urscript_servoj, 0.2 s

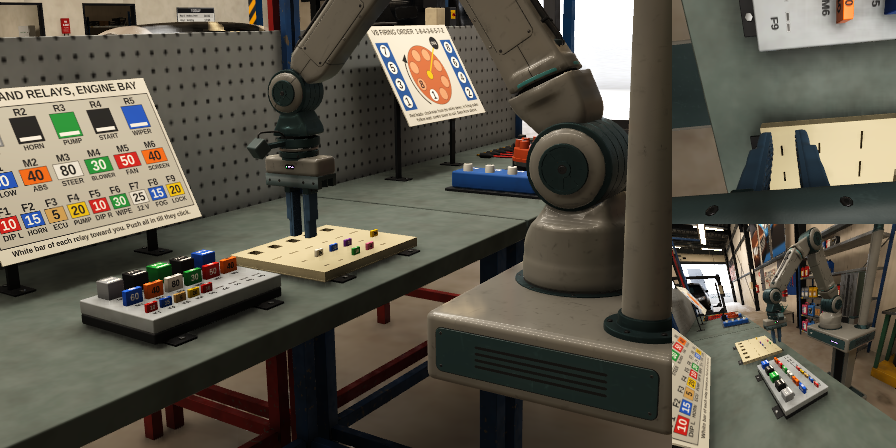R joints 0 25 6 114 -4 42 -81, 509 37 943, -1 0 -100, 100 -2 -1, 20. Torso joints 524. Base. Camera -342 1062 1247, 59 -78 -22, -80 -60 -4
servoj([0.0084, 0.4323, 0.1097, 1.9888, -0.0665, 0.7332, -1.4134])
rq_move(208)
set_torso([0.524])
set_base([0.000, 0.000, 0.0000])

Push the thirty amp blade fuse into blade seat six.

servoj([0.1224, 0.4222, 0.0989, 2.0100, -0.0649, 0.7222, -1.5370])
set_base([0.000, 0.000, -0.0002])
